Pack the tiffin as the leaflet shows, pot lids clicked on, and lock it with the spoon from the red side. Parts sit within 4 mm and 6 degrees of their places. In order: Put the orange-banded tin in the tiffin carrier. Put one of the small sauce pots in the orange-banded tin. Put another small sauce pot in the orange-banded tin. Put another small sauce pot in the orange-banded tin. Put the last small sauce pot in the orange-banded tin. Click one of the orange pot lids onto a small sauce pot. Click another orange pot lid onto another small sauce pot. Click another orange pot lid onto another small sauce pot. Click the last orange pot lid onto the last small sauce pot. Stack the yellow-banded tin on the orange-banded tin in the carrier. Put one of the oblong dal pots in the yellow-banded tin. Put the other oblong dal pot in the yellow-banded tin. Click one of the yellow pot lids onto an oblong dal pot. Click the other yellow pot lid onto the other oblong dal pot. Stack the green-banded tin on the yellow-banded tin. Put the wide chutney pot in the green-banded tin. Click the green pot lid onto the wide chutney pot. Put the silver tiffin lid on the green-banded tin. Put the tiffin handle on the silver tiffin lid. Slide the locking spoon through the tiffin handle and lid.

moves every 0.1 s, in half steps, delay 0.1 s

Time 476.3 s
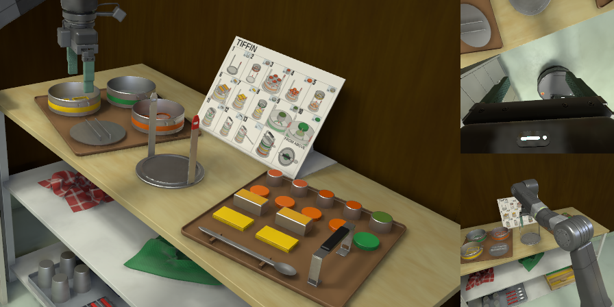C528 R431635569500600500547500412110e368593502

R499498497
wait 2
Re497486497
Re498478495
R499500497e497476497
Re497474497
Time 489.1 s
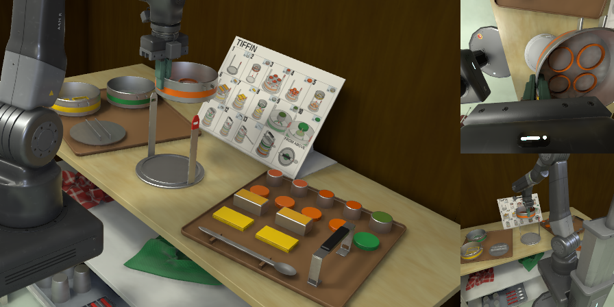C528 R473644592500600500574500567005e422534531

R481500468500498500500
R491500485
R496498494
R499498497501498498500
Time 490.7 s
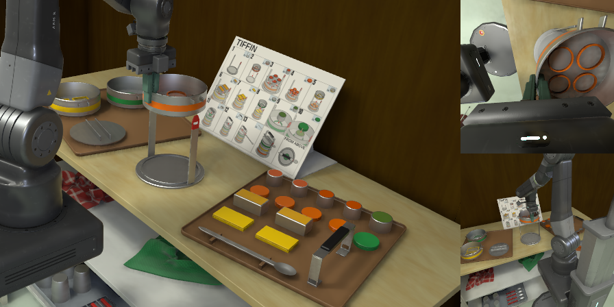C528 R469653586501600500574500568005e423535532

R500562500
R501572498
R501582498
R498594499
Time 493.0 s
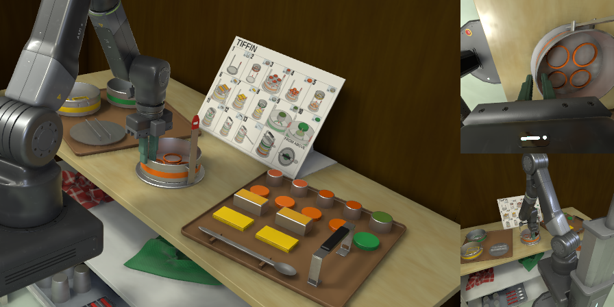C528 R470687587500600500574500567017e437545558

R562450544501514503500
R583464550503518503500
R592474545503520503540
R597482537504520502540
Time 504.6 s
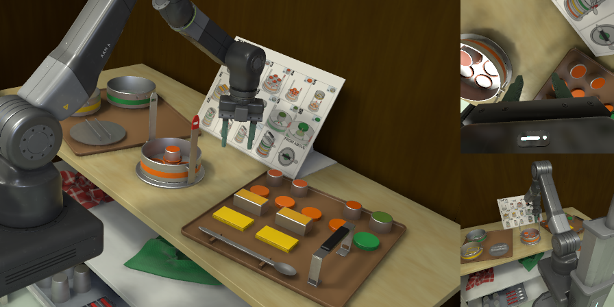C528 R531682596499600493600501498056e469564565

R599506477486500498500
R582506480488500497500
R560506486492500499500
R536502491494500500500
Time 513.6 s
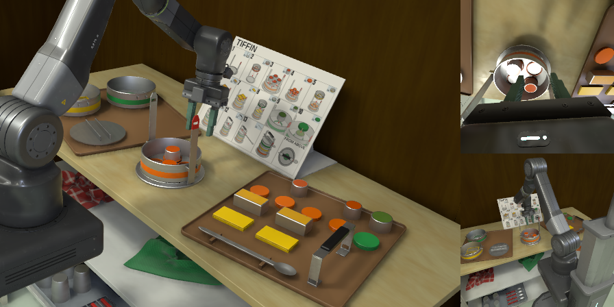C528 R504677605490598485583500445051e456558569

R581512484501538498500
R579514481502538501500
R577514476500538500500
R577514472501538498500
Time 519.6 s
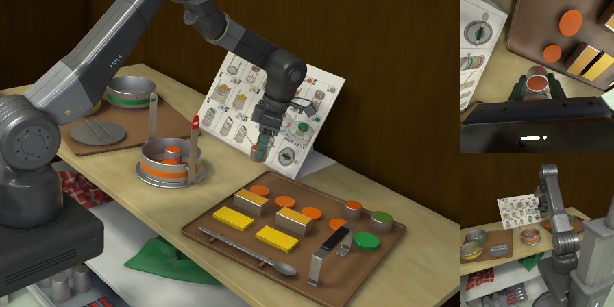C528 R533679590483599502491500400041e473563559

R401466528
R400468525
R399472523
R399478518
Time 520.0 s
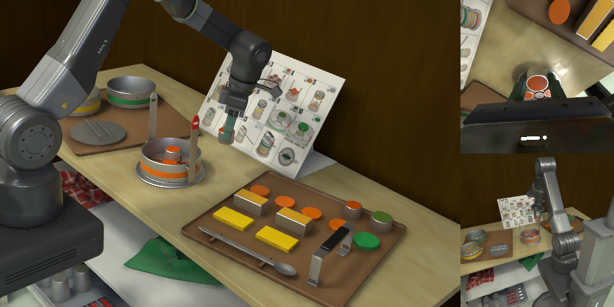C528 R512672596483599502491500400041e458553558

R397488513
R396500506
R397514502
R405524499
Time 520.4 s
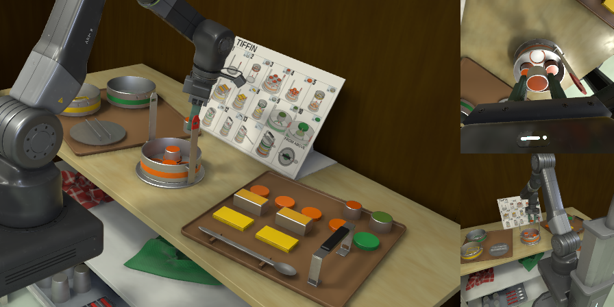C528 R492670599483599501491500400041e448548557

R423524498
R442518499
R464510502
R482504501
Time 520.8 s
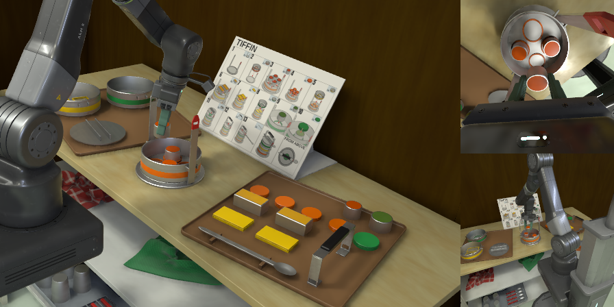C528 R474675599483599502491500400041e441546558

R494500500
hold
hold
hold
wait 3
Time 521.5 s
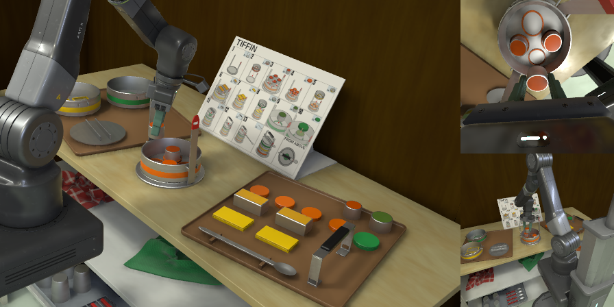C528 R472676600483598502491500400041e440546558

R500510496
R500524496
R501548498500502500500
R501566498
R499568497
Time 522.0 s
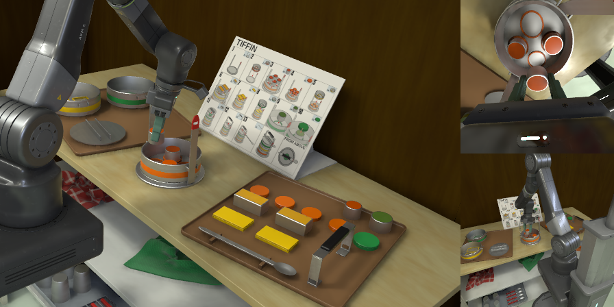C528 R472684599482598501491500400041e444551565

R499558497
R499542497
R499526497
R499512497
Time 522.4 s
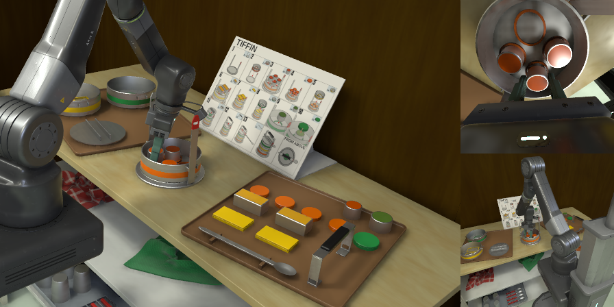C528 R472696599482598501490500400041e448556571

R500504500500500500511
R500502500
hold
hold
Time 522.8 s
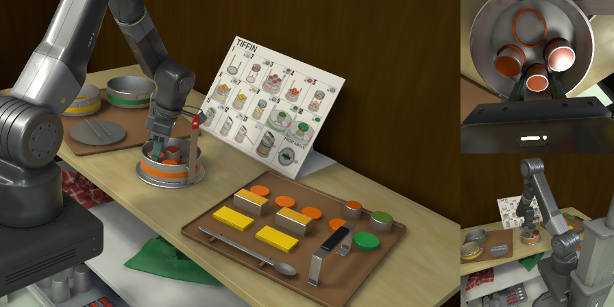C528 R472697599482598501491500400041e448557572

hold
hold
hold
hold
R499482497
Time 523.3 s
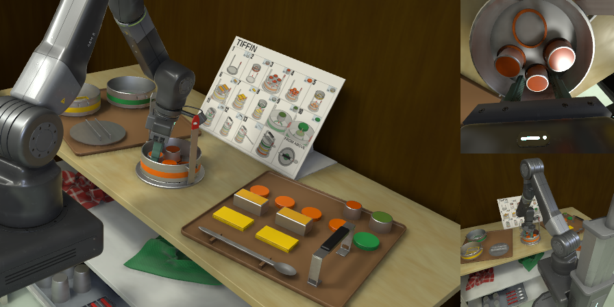C528 R472697599482598501490500400052e448557572

R501466498
R504458500
R516458504501500498500
R544462514500500496500
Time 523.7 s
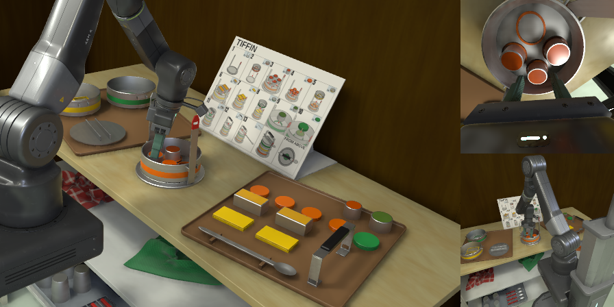C528 R474689600483599502491500400052e446553567

R574472520500500496500
R595478523499500493500
R603480519499500491508
R605482514499500491500
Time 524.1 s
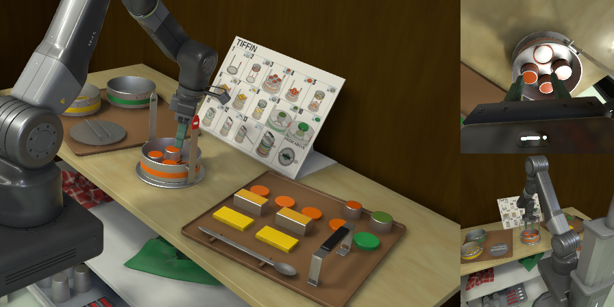C528 R493683605488599501491500400052e453555566

R607486508499500491500
R608488500499500491500
R607490493501500492500
R608492487501500492500
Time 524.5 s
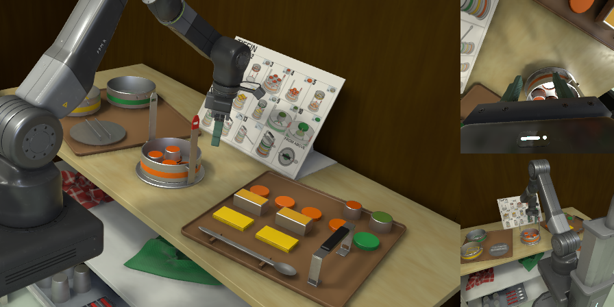C528 R514681605493600500491500400060e460559567

R606494480499500491500
R604498470499500491500
R601498462499500491500
R599500455499500491500
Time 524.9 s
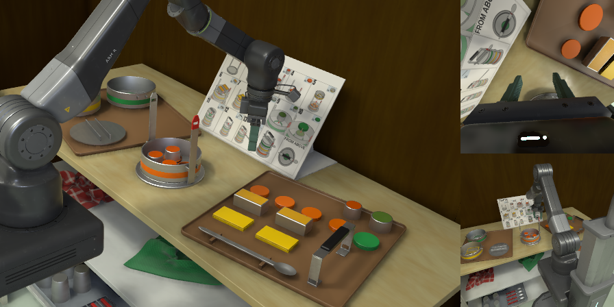C528 R541680599499600500491500400060e474567564

R595502449499500491500
R591504443499500491500
R587504437499500491500
R585506432499500491500
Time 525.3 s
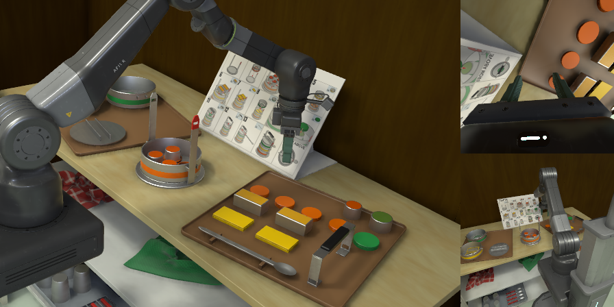C528 R561681586505600500491500400060e485573559

R582506430499500491500
R580508429499500491500
R582506430498500490500
R583506433498500490500
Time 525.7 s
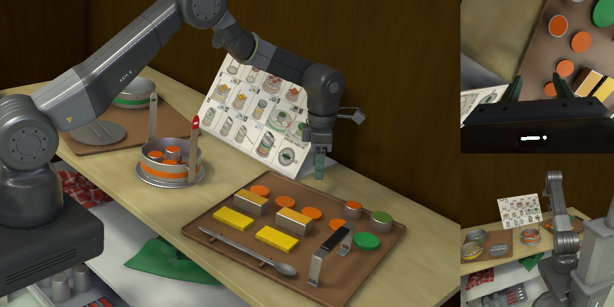C528 R577683572510599499491500400060e492578553

R579504440499500491500
R570500453501500492500
R554498469500500494500
R535498484
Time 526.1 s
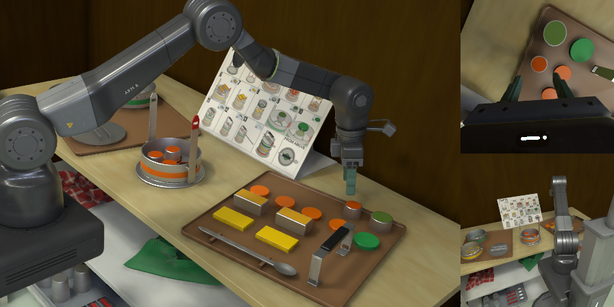C528 R595684560516599499491500400060e502588546

R516498494499500497500
R505498498
R500496500
hold
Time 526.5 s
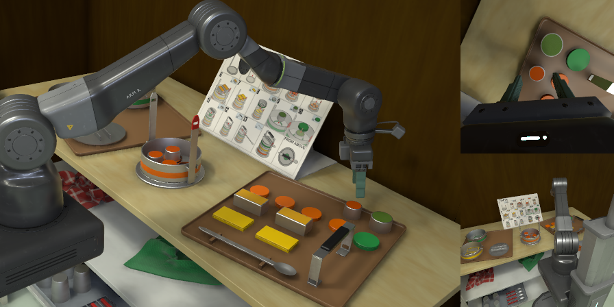C528 R598684559517599499491500400060e503590546

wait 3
R496498500
R495496502
hold
hold
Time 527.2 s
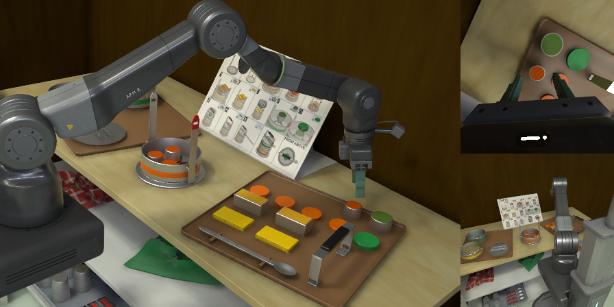C528 R598684559517598498491500400060e503590546

hold
R498510499
R499526502
R497548501
R497562501
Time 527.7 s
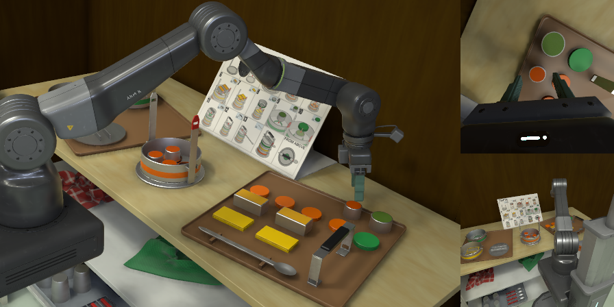C528 R598690559517599498491500400060e505593547

R498556499
R498540499
R498518499
hold
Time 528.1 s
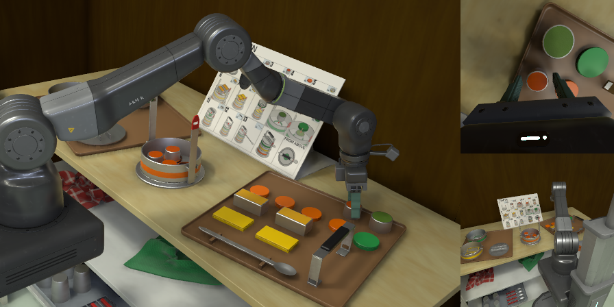C528 R598700559517599498491500400060e507598548

hold
R496498500500500500469
hold
hold
R498498499
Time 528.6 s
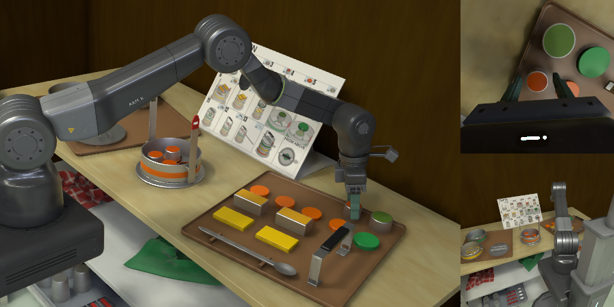C528 R598700559517599498491500400045e507598548

hold
hold
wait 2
R497484501
R493468501
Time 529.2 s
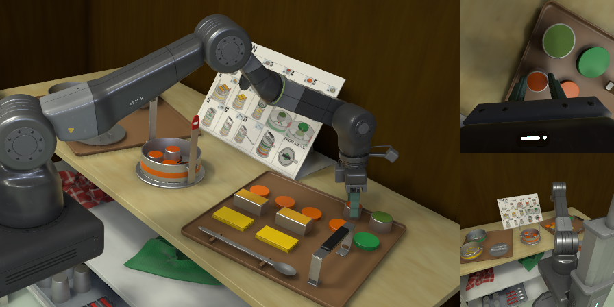C528 R598699559517599498491500400041e507598548

R472454505
R445450512
R422452519
R408462527
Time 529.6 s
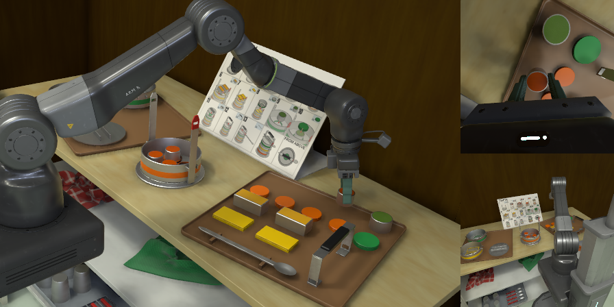C528 R590690561518598499491500400041e502589548

R402470530
R402472530
R404474533
R403474535
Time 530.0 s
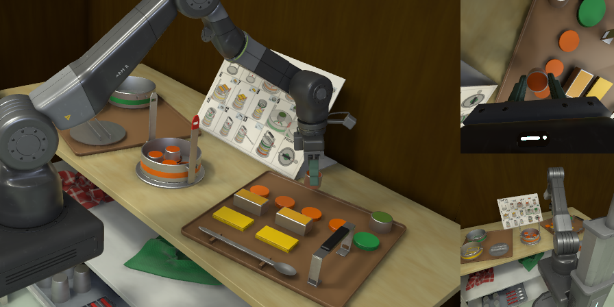C528 R567683569518598498491500400041e485569551

R404474538
R405474540
R406476543
R408474544
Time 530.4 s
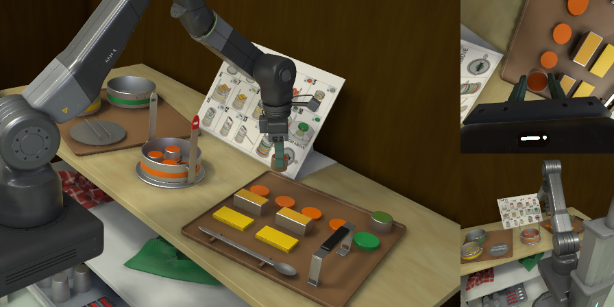C528 R548679577518598498491500400041e475561553

R410474544
R411474547
R411476547
R409478546
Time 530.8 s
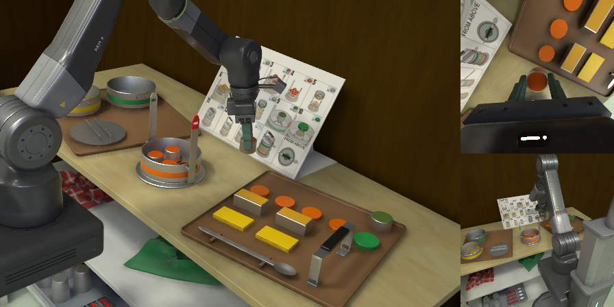C528 R529673587518598498491500400041e461553555

R407482545
R407488541
R407502530
R410514518
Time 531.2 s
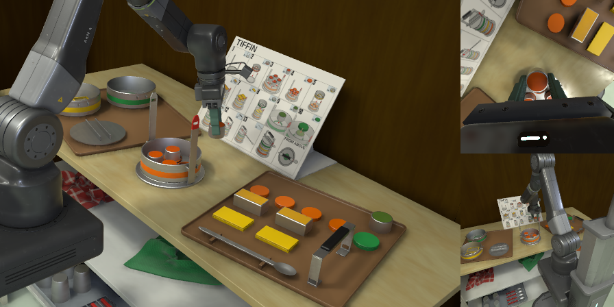C528 R509670597518598498491500400041e448548557

R428520506
R447522497
R467516495
R484508496
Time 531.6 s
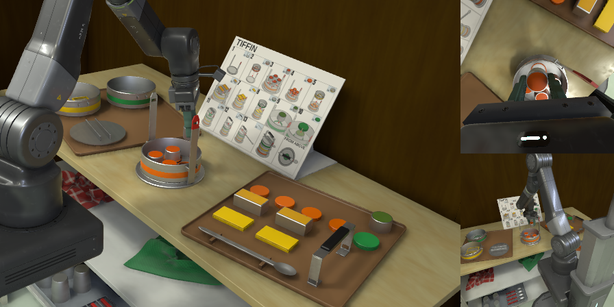C528 R494675599517598498491500400041e441547559

hold
hold
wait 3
R499500497
R502500496
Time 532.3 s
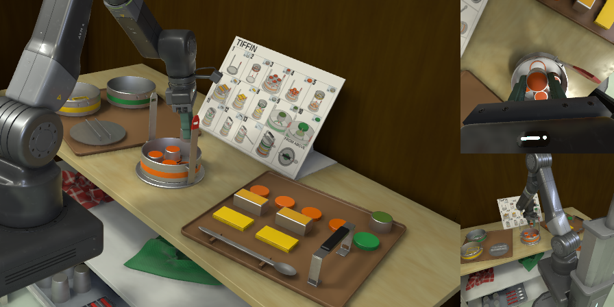C528 R493676598517599498491500400041e441547559

hold
hold
hold
R498510499
R496524498
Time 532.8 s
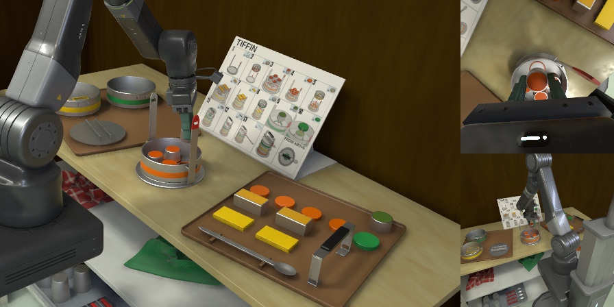C528 R494677598517598498491500400041e441547560

R496546498
R498564499
R499568497
R499560497
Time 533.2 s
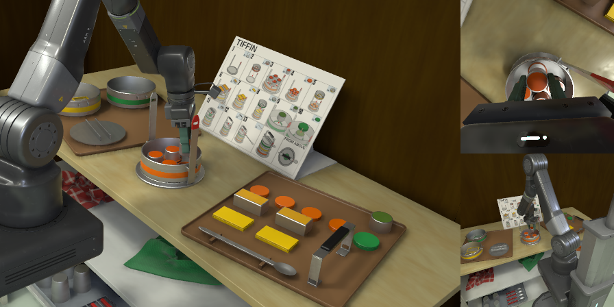C528 R493690598517599498491500400041e446554568

R499542497
R499526497
R498512499
R498506499500500500511
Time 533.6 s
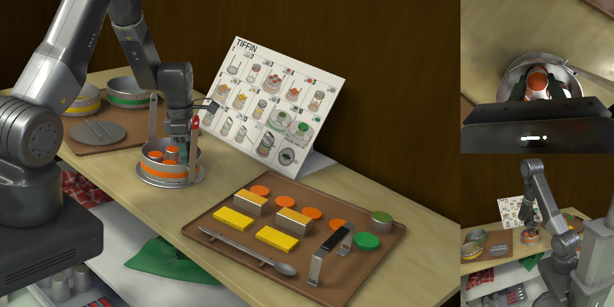C528 R493697598517598498491500400041e449558573

hold
R501500498
hold
hold
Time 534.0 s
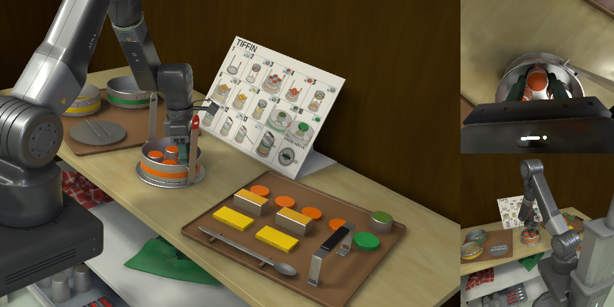C528 R493697598517599498491500400052e449558573

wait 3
R498484499
R498466499
R499440497
R501418498
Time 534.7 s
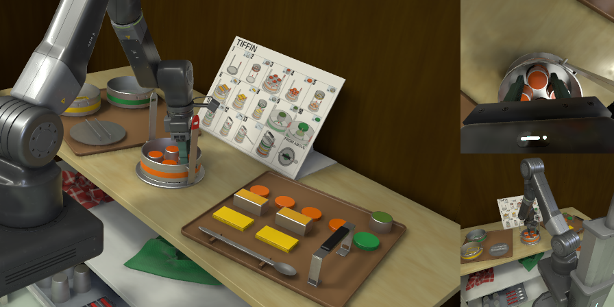C528 R493692598517598498491500400052e446554568

R504410500
R512416503
R537440509
R565466515
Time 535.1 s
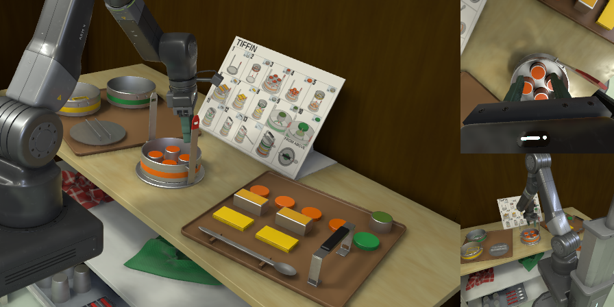C528 R495674599517598499491500400052e442547558

R588492509
R594510494500500500510
R592518473
R584522455
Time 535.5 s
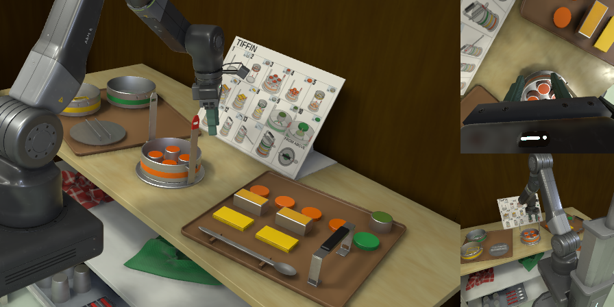C528 R514673599517599498491500400052e453552560

R573524440
R566528432
R561532432
R558536440
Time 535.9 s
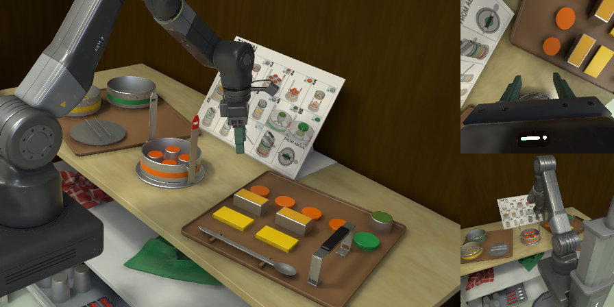C528 R530679586517599499491500400062e465556557

R546534457
R535528474
R521516487
R511508494
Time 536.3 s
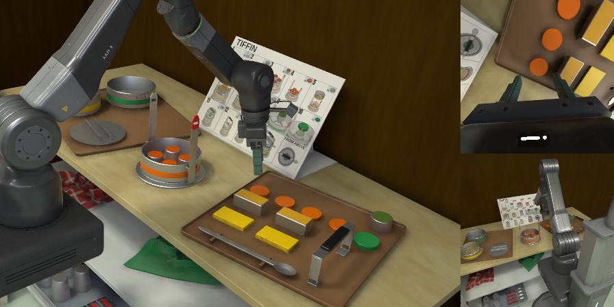C528 R540686578517599499491500400062e471560556

R503502497
hold
hold
hold
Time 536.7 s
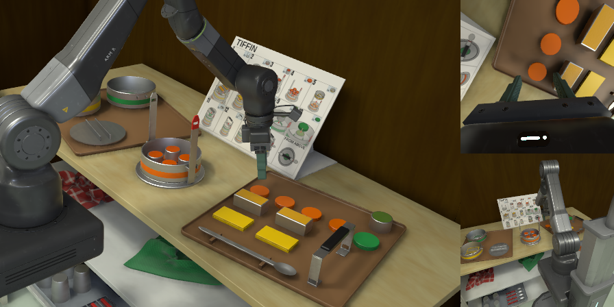C528 R541687577517599498491500400062e473561556

hold
hold
R497498501
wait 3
R498510499500500500503
R498526499
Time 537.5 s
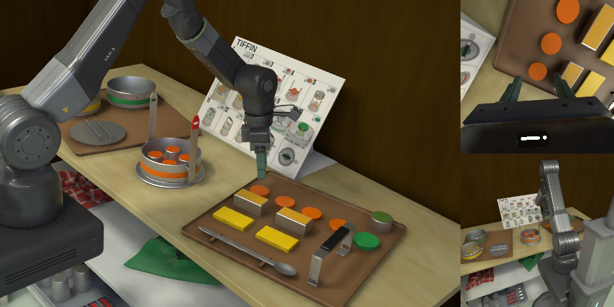C528 R541687577517599498491500400062e473562556

R498548499
R499562497
R498556499
R498540499
